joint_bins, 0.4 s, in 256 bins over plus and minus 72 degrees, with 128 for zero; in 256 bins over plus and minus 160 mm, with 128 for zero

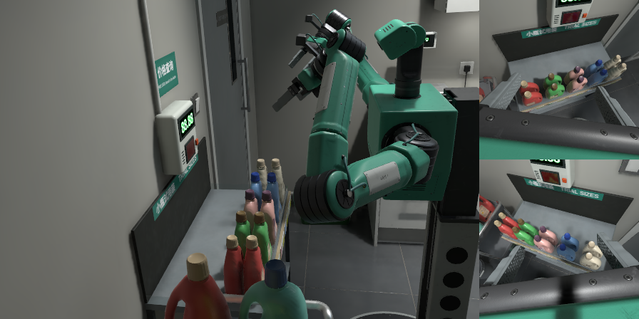R joints 133 70 -72 132 -70 83 45, 387 -229 1408, 66 36 -66, 48 -88 -1, 110. L joints 99 56 -30 132 -78 105 51, 390 229 1407, 66 -34 -67, -47 -89 -1, 110. Torso joints 692. Base. Camera 308 1362 1716, 18 -91 -38, -98 -17 -7

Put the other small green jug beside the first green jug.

done
